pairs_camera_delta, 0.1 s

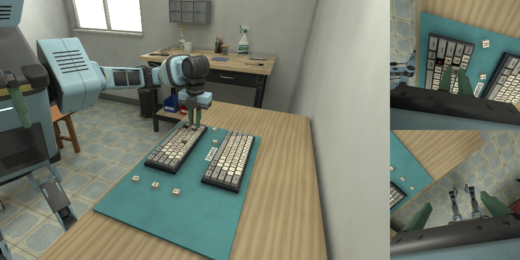R -342 3 341, -2 87 50, -71 34 -62, 110. L -1 -26 807, -2 86 50, 93 20 -31, 15. Base. Camera 441, 2 -87 -50

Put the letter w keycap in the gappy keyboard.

R: position x=+0 y=+0 z=+0 | L: position x=+0 y=+8 z=+4 rotation rx=+0.0 ry=+0.4 rz=+0.2 grip=-15
